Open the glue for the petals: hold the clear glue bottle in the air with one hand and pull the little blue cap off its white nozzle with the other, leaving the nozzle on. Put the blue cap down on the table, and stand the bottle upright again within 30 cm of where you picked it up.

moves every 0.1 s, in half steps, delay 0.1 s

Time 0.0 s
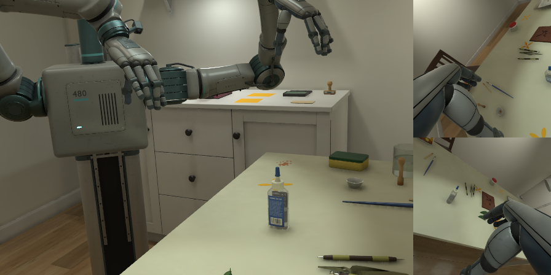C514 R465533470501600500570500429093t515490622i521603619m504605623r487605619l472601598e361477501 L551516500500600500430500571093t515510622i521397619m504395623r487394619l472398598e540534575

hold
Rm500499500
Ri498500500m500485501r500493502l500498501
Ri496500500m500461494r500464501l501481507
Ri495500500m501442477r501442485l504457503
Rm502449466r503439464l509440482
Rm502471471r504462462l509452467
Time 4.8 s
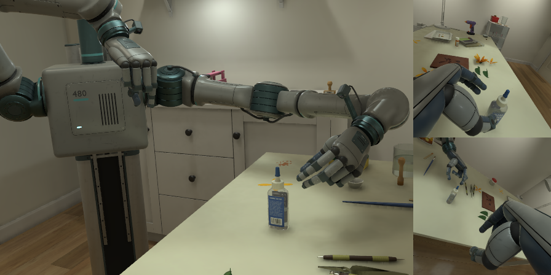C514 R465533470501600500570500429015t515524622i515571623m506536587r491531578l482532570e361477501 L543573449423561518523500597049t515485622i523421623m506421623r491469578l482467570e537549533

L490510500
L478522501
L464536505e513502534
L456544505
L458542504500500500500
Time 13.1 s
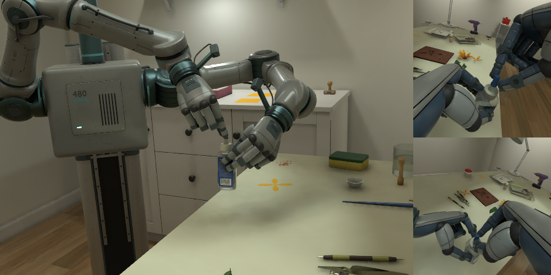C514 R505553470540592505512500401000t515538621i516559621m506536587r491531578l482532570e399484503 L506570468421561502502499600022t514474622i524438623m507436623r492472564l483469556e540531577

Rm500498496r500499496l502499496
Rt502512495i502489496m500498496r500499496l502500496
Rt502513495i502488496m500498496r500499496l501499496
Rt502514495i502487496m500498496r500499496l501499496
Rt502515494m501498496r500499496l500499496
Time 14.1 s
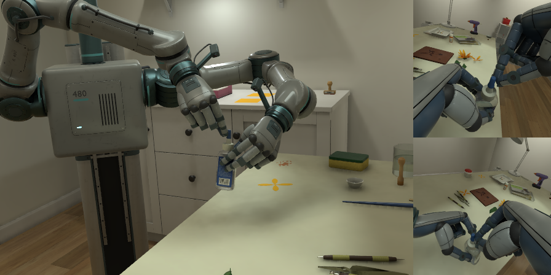C514 R505553470540592505512500401000t516544620i520552620m507535580r492528568l483530559e399484503 L506570468421561502502499600022t514474622i524439623m507436623r492472564l483469556e540531577

Rt502517493i501486494m500499496l501501499
Rt503516494i502489495m500499497r500500498l500500499
Rt502508497i501495498m500499499r500501501l500500502
Rt501492500i498508502m500500502r499501506l500500508
Rt501482501i498517503m500501507r499503512l499501512
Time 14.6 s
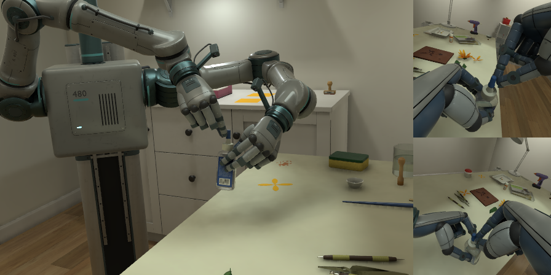C514 R505552470540592505512500401000t514543621i517553620m506536579r492528565l483531557e399484503 L506570468421561502502499600022t514474622i524439623m507436623r492472564l483469556e540531577

Rt501482501i498517503r499502509
Ri499512501m500501505r500502506 Lt506469487
Ri500504500
Ri500501500l500501503
Lt503468486m499513495
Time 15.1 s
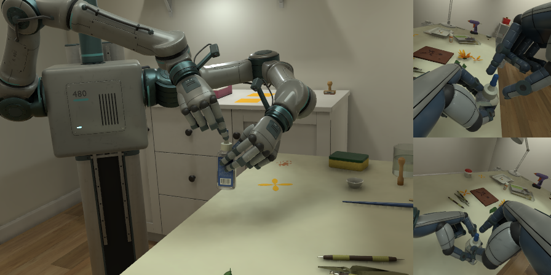C514 R505553470540592505512500401014t515525622i515571623m506537586r492531578l482532569e399484503 L506570468421561502502499600022t517475622i524438623m506437622r492472564l483469556e540531577

hold
hold
hold
Re497506486
R500502500e491520463
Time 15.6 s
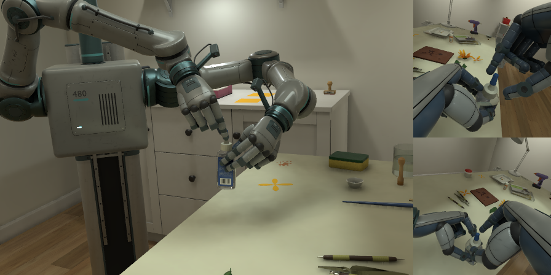C514 R505553470540592505512500401015t515524622i515571623m506537586r492532579l482532571e399484503 L506570468421561502502499600022t517474622i524438623m506437623r492472564l483469556e540531577

R500502500e487532448
Re488540445
Re489544447
R502500501e492548451
Re494552452
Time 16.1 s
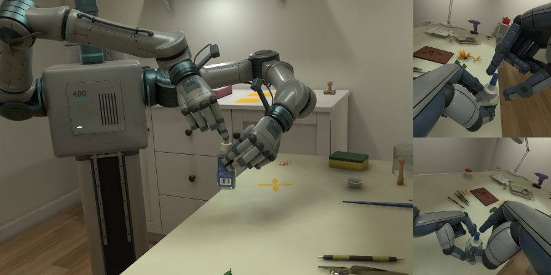C514 R505553470540592505512500401015t515524622i515571623m506537586r492532579l482532571e396492491 L506570468421561502502499600022t517474622i524438623m506437623r492472564l483469556e540531577

R502500500500504500500e500544467
R501500498500514498500e512520491 Lt501468486
R504500501500520498500
R507500502500522500500
R504502501500520500500
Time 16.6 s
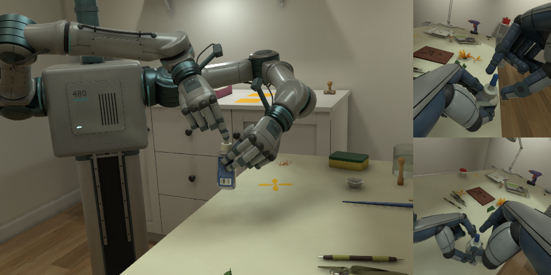C514 R505552470541591501504500400015t515524622i515571623m506537586r492532579l482532571e398500485 L506570468421561502502499600022t515474622i524438623m506436623r492472564l483469556e540530577

R502500500
hold
hold
R500500500
Rt500506500i500493500
hold
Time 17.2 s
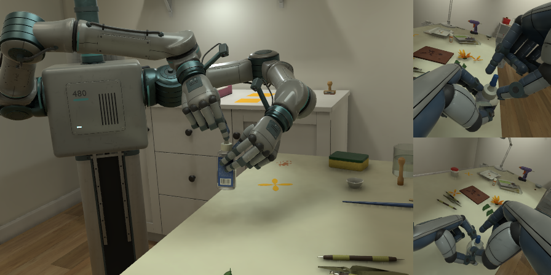C514 R506553470541591498495500400015t515524622i515571623m506537586r492532579l482532571e401499488 L506570468421561502502499600022t515474622i524438623m506436623r492472564l483469556e540531577

Rt500506500
Rt500505500i501495500
Rt500505500i501495499
Rt500505500i501495499
Rt499505500
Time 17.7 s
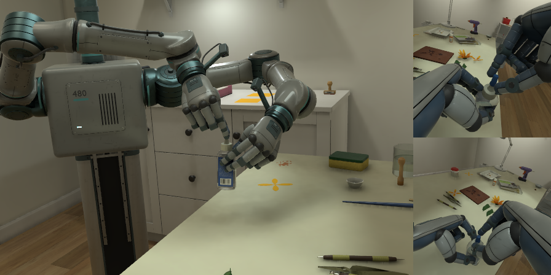C514 R506553470541591498495500400000t515533622i516561622m506537586r492532579l482532571e401499487 L506570468421561502502499600022t515474622i524438623m506436623r492472564l483469556e540531577

Rt499504500i499503501
Rt500505500i499504501
Rt500500499
Ri500497499
hold
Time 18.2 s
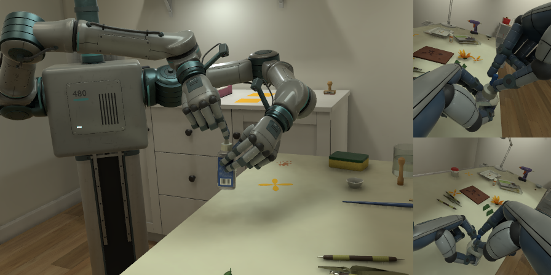C514 R506553470541591498495500400000t515537623i516563622m506537586r492532579l482532571e401499487 L506570468421561502502499600022t515474622i524438623m506436623r492472564l483469556e540531577

hold
Rt500499500i499504501
Ri499505501
hold
Ri500498500
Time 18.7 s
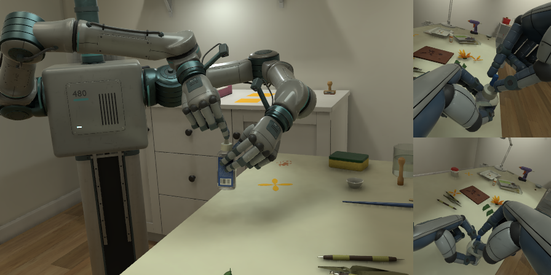C514 R506553470541591498495500400000t515535622i516563622m506537586r492532579l482532571e401499487 L506570468421561502502499600022t515474622i524438623m506436623r492472564l483469556e540531577

hold
Ri500496499
Ri501495499
Rt500499500i500497499
Ri499504501
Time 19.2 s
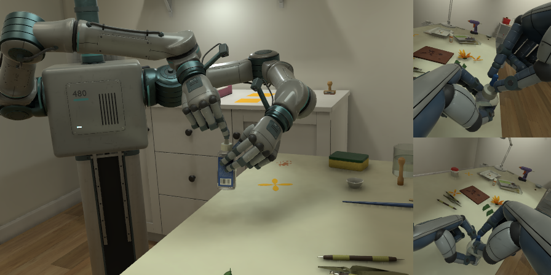C514 R506553470541591498495500400000t515535622i516560622m506537586r492532579l482532571e401499487 L506570468421561502502499600022t515474622i524438623m506436623r492472564l483469556e540531577

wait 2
Ri500497499
hold
Ri500499500
Ri499504501
hold
Ri500497499
Ri501496499
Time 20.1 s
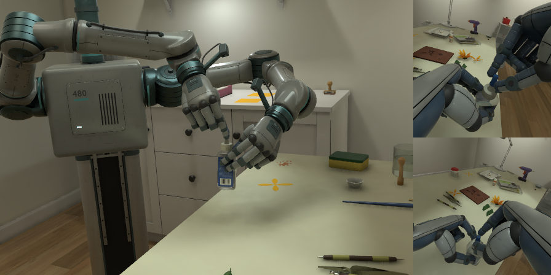C514 R506553470541591498495500400001t515534622i516563622m506537586r492532579l482532571e401499487 L506570468421561502502499600022t515474622i524438623m506436623r492472564l483469556e540531577

Ri500498500
Ri499504501
hold
Ri500497499
Ri501496499
hold
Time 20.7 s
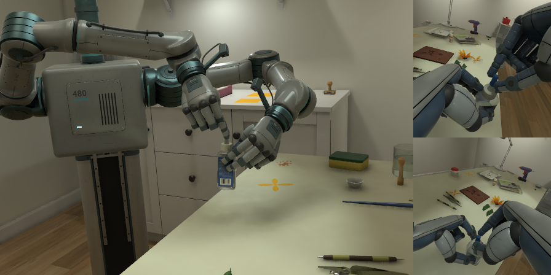C514 R506553470541591498495500400000t515534622i516561622m506537586r492532579l482532571e401499487 L506570468421561502502499600022t515474622i524438623m506436623r492472564l483469556e540531577

Ri499504501
Ri499505501
hold
Ri500498500
Ri501496499
Ri501496499
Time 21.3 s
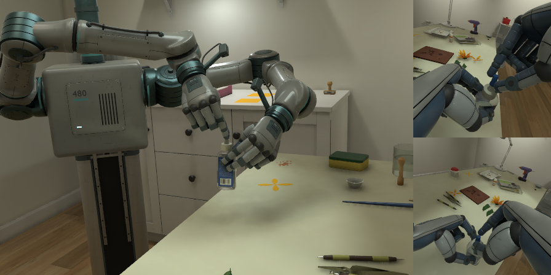C514 R506553470541591498495500400000t515534622i516562622m506537586r492532579l482532571e401499487 L506570468421561502502499600022t515474622i524438623m506436623r492472564l483469556e540531577

Ri500497499
Ri499504501
Ri499506501
Ri499504501
Ri500499500
Ri500498500
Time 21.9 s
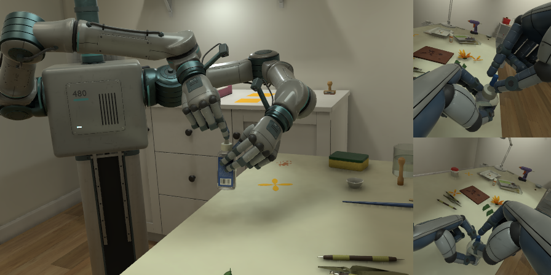C514 R506553470541591498495500400001t515534622i515564622m506537586r492532579l482532571e401499487 L506570468421561502502499600022t515474622i524438623m506436623r492472564l483469556e540531577

Ri501496499
Ri501495499
Ri500497499
Ri499504501
hold
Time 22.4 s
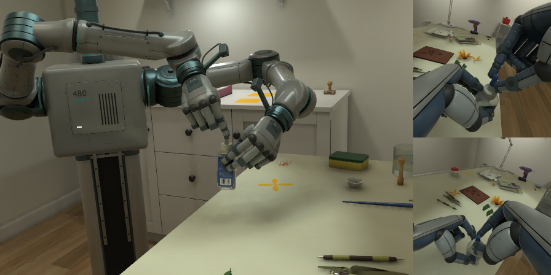C514 R506553470541591498495500400000t515534622i516559621m506537586r492532579l482532571e401499487 L506570468421561502502499600022t515474622i524438623m506436623r492472564l483469556e540531577

hold
Ri500497499
hold
Ri500498500
Ri499504501
hold
Ri500497499
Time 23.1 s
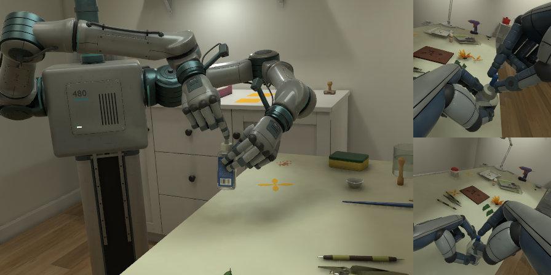C514 R506553470541591498495500400001t515534622i516563622m506537586r492532579l482532571e401499487 L506570468421561502502499600022t515474622i524438623m506436623r492472564l483469556e540531577

Ri501496499 Lt504468486i498514496
Ri500498500
Ri499504501
hold
Ri500497499
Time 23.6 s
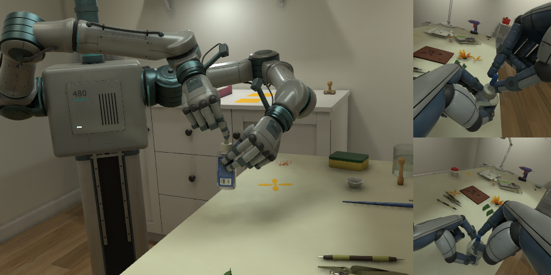C514 R506553470541591498495500400000t515534622i516562622m506537586r492532579l482532571e401499487 L506570468421561502502499600022t516474622i524438623m506436623r492472564l483469556e540531577

Ri501496499
hold
Ri499504501
Ri499505501
hold
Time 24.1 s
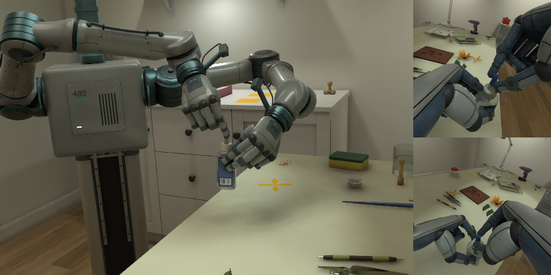C514 R506553470541591498495500400000t515534622i516562622m506537586r492532579l482532571e401499487 L506570468421561502502499600022t516474622i524438623m506436623r492472564l483469556e540531577

Ri500498500
Ri501496499
Ri501495499
hold
Ri499504501
hold
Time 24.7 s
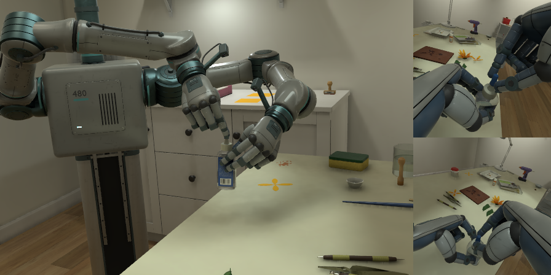C514 R506553470541591498495500400000t515534622i516559622m506537586r492532579l482532571e401499487 L506570468421561502502499600022t516474622i524438623m506436623r492472564l483469556e540531577

Ri499503500
Ri500497499
Ri500499500
Ri500503500
Ri500503501
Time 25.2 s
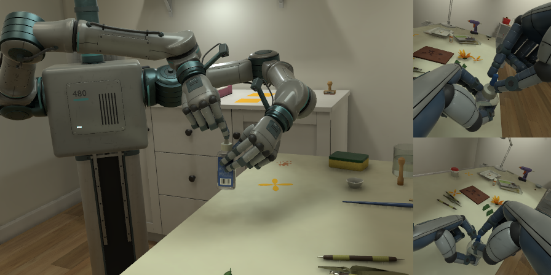C514 R506553470541591498495500400000t515534622i516562622m506537586r492532579l482532571e401499487 L506570468421561502502499600022t516474622i524438623m506436623r492472564l483469556e540531577

Ri500501500
Ri500501500
Ri500499500
Ri500501500
hold
Ri500499500
Rt500499500i499500500
hold
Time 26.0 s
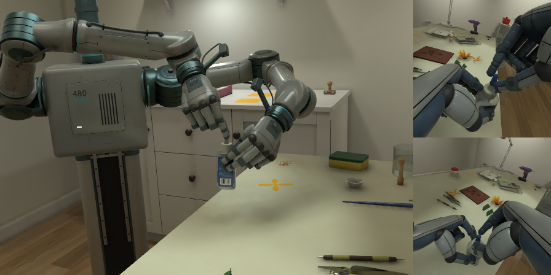C514 R506553470541591498495500400001t515534622i516564622m506537586r492532579l482532571e401499487 L506570468421561502502499600022t516474622i524438623m506436623r492472564l483469556e540531577

Ri500497499
Ri501496499
Ri500499500
Ri500503501
hold
Ri500498500
Ri500496499
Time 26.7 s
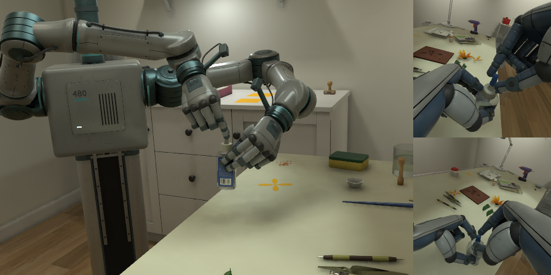C514 R506553470541591498495500400002t514533622i516564623m506537586r492532579l482532571e401499487 L506570468421561502502499600022t516474622i524438623m506436623r492472564l483469556e540531577

Ri500495499
hold
Ri500503501
hold
Ri500498500
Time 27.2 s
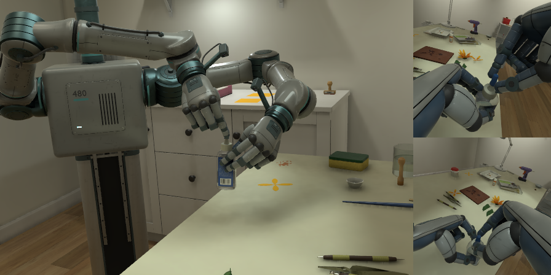C514 R506553470541591498495500400001t514533622i516561622m506537586r492532579l482532571e401499487 L506570468421561502502499600022t516474622i524438623m506436623r492472564l483469556e540531577

hold
Ri501495499
Ri501495499
Ri499500500
Rt502512496i502488497m500499498r500499497l501500498
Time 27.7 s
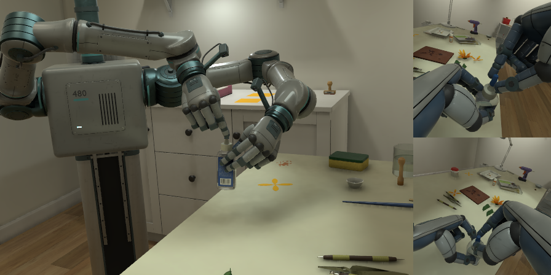C514 R506553470541591498495500400000t514533622i517558621m506537586r492532579l482532571e401499487 L506570468421561502502499600022t515474622i524438623m506436623r492472564l483469556e540531577

Rt503524490i504477491m500498496r500499496l501499496
Rt505529485i506470486m500498496r500499496l502499496
Rt504528485m500498496r500499496l502499496
Rt505530485i506470484m500498496r500499496l502500496
Rm501499496r500499496l501499496
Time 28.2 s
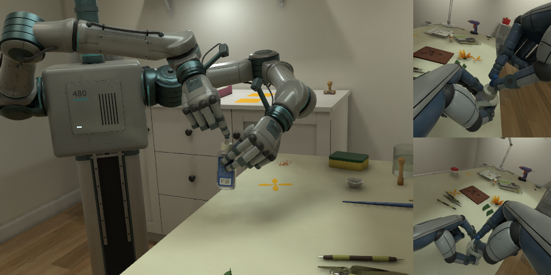C514 R506553470541591498495500400000t515537621i517555621m506534582r492530575l483531566e401499487 L506570468421561502502499600022t515474622i524438623m506436623r492472564l483469556e540530577

Rt504523490i504477490m501499496r500499496l501499496
Rt503515495i503486495m500499496r500499496l500499496
Rt503514495i502487495m500499496r500499496
Rm500499496r500499496l500500498
R500498500m500499496r500499496l500501498
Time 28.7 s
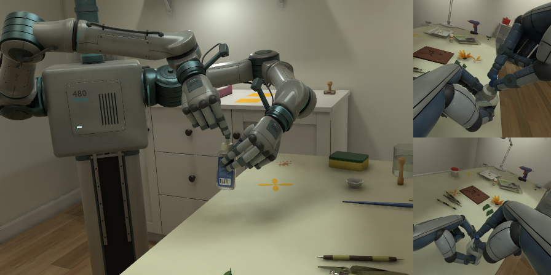C514 R506553470541591498495500400000t515537622i519556621m507533576r492529569l484530559e401499487 L506570468421561502502499600022t515474622i524438623m506436623r492472564l483469556e540531577

R500490500
R500480500m500500497r500500497
R500474500t503515494i503483494
R500474500t503514495i502485495m500501498r500501498
R500476500r500501498
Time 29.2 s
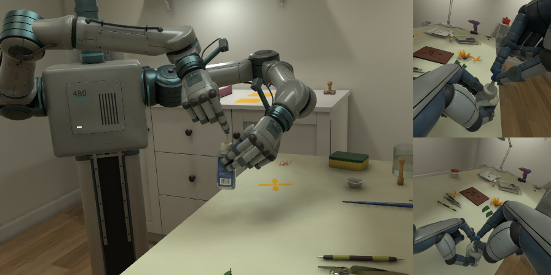C514 R506549470541591498495500400000t514537621i517556621m507532571r492528565l483531557e400498488 L506570468421561502502499600022t516474622i524438623m506436623r492472564l483469556e540531577

R500478500t503515494i502487495r500501498
R500480500
R500484500
hold
hold
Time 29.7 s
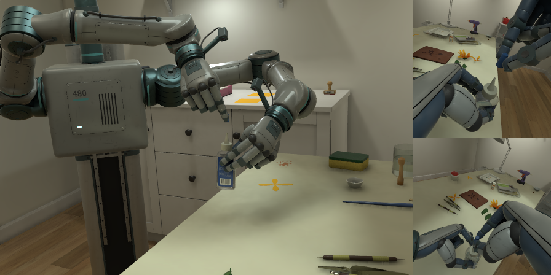C514 R506543470541591498495500400000t515537622i517555621m507533570r492529564l483531557e400496490 L506570468421561502502499600022t516474622i524438623m506436623r492472564l483469556e540531577

R500500500
hold
R499500496
R488508484 L500504500
R474520469500496502500 L500508500
R461532452500494502500 L500514498
